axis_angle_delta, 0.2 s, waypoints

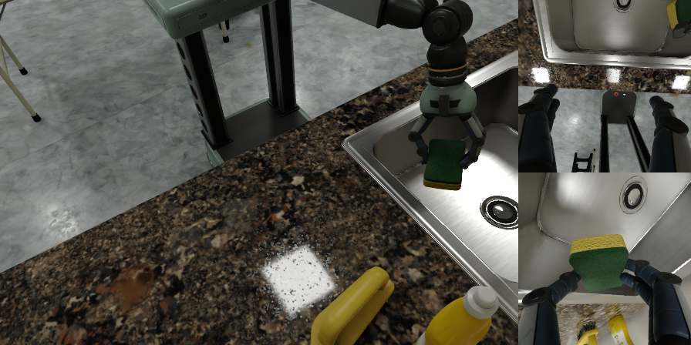R 786 4 939, 42 -11 -90, 76 58 28, 52, tips 0 -38 146, 12 31 147, -12 30 146. L 595 211 1105, 0 0 -100, 0 -100 0, 126, tips 0 75 145, 12 -74 147, -12 -74 147. Camera 1070 -484 1549, -58 22 -78, 48 87 -11

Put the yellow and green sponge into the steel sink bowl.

right position: 0.1 0.4 -10.5; rotation: 0.11 0.17 -0.98 0.6; gripper: 3.7; thumb: 0.0 0.3 0.0; index: 0.0 -0.3 -0.1; middle: 0.0 -0.2 0.0
left position: 0.0 -0.1 0.1
